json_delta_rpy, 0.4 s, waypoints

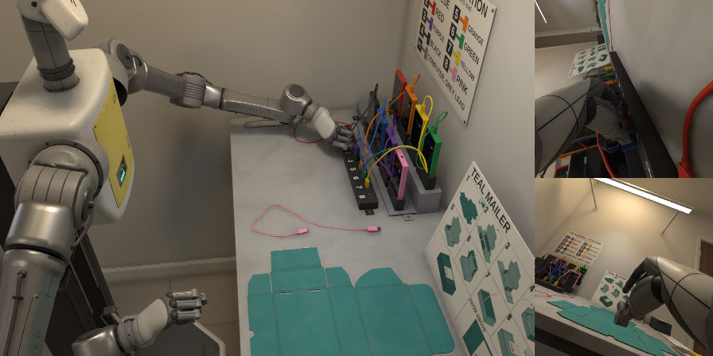R 275 -238 99, 84 31 -44, 47 -2 88, 9, tips 17 33 122, 18 68 124, 7 47 81, -11 44 71. L 734 384 37, 86 4 -50, -6 100 -4, 2, tips 18 -38 122, 19 -64 124, 7 -48 69, -11 -46 61. Base. Camera 399 -912 1025, 3 76 -65, 100 -8 -4

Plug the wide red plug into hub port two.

{"right": {"position": {"x": 0.6, "y": 0.5, "z": 0.2}, "rotation": {"roll": 0.0, "pitch": 0.1, "yaw": 0.0}, "thumb": {"thumb_x": 0.2, "thumb_y": 0.1, "thumb_z": 0.0}, "index": {"index_x": -0.1, "index_y": -0.1, "index_z": 0.0}, "middle": {"middle_x": -0.1, "middle_y": 0.0, "middle_z": 0.1}, "ring": {"ring_x": -0.2, "ring_y": 0.2, "ring_z": -0.3}}, "left": {"position": {"x": -6.6, "y": -0.4, "z": 2.9}, "rotation": {"roll": 0.0, "pitch": 0.1, "yaw": 0.0}, "grip": 0.10, "thumb": {"thumb_x": -1.0, "thumb_y": 6.3, "thumb_z": -0.1}, "index": {"index_x": -1.4, "index_y": -5.2, "index_z": -0.2}, "middle": {"middle_x": 0.0, "middle_y": 2.0, "middle_z": 8.2}, "ring": {"ring_x": 0.0, "ring_y": 3.0, "ring_z": 9.3}}}
